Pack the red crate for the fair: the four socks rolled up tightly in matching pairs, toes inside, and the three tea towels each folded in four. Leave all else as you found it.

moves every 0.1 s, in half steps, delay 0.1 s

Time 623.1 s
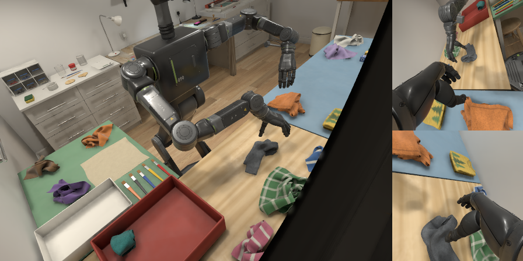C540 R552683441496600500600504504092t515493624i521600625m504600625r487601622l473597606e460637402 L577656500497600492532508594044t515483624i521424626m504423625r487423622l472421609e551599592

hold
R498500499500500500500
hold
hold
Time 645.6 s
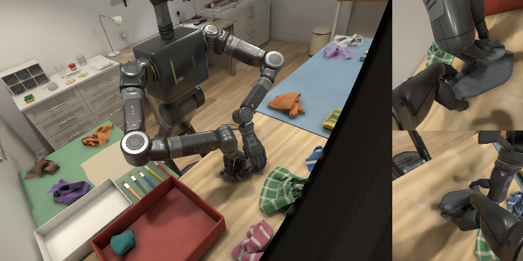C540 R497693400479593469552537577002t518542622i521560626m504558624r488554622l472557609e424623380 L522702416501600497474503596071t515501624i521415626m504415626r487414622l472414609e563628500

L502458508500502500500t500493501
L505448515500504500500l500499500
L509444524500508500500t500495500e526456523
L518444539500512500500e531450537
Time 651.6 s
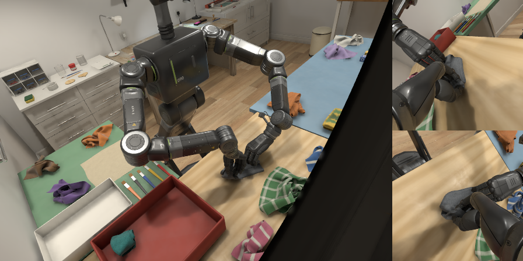C540 R497693400479593469552538577002t518542622i521560626m504558624r488554622l472557609e424623380 L525703423483598492589519542004t516458621i521441624m504438624r487439622l472437610e565628504

Lt500498500m500503500r500503499
Ll500502500
Lt500497499i500504499
Li499505499m500502499r500502500l500502500
Lt500496499
hold
Lm500502500
Lr500501500
L501498503l500501500
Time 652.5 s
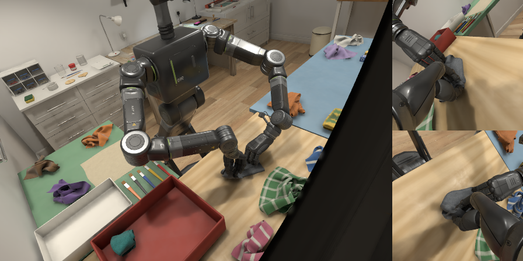C540 R497693400479593469552538577002t518542622i521560626m504558624r488554622l472557609e424623380 L525703423483598492589519542001t516458621i520442624m504441624r487444622l472442610e565628504

L499488502t500495499i500506499
L499476502501498498500m500502499r500501500
L498464499i500506498r500501500
L498462499501504498500t501494498i500507498m500503500r500502500l500502500
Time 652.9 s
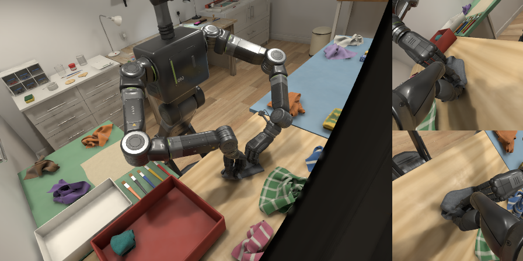C540 R497693400479593469552537577002t518542622i521560626m504558624r488554622l472557609e424623380 L525700423483598492589518542001t516458622i521442625m504443624r487445622l472443609e565627504

L499464495501508498500e504474486
L502468485501516498500
L510472471501526498500t500493497i500508497m500502499r500501500
L513480463500532500500t500492497m500502499r500501500
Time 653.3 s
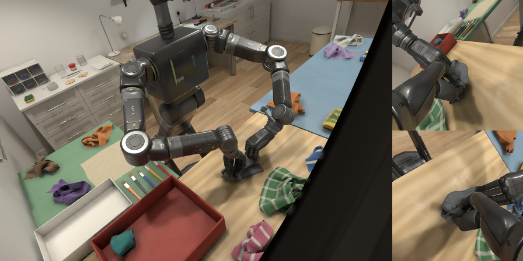C540 R497693400479593469552538577002t518542622i521560626m504558624r488554622l472557609e424623380 L525693421484599494592517534000t516458622i521442625m504444625r487447622l472445609e566622501

L515492460500534500500
L514506462500534500500
L512514468500534500500l500501500
L508520479498528499500
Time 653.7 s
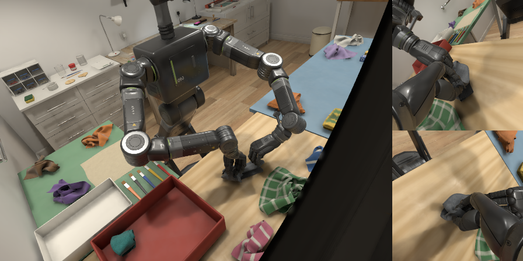C540 R497693400479593469552538577002t518542622i521560626m504558624r488554622l472557609e424623380 L529693413482598498598518511000t516458622i522443625m504444624r487447622l472445609e557623486

L505526491498516499500
L503526499501506498500
L503522502501504498500
L502514504
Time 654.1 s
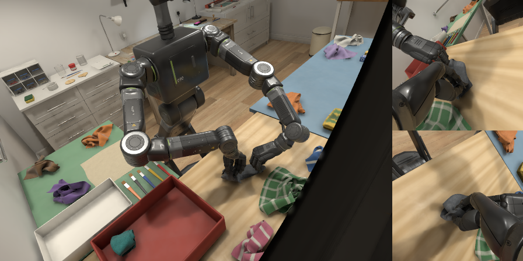C540 R497693400479593469552537577002t518542622i521560626m504558624r488554622l472557609e424623380 L530698410482598500598518500000t517458622i522443625m504444624r487447622l472446609e545627475

hold
L501498503
hold
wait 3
L500498507
